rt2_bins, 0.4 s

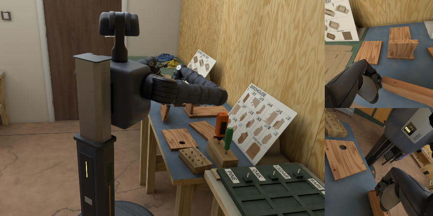R 393 -64 111, 3 3 -100, -98 21 -3, 0, tips 21 44 80, 17 49 125, 6 44 74, -10 40 66, -23 38 59. L 557 66 110, -30 -24 -92, -94 23 25, 0, tips 21 -44 80, 17 -50 125, 6 -44 75, -10 -40 66, -22 -39 60. Base. Camera -880 -794 723, 79 48 -39, 54 -84 6

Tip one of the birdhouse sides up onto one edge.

0 127 129 128 120 123 128 255 128 128 128 128 128 128 128 128 128 128 128 128 128 128 128 127 128 128 121 122 128 255 128 128 128 128 129 128 128 128 128 128 128 128 128 128 128 128 128 128
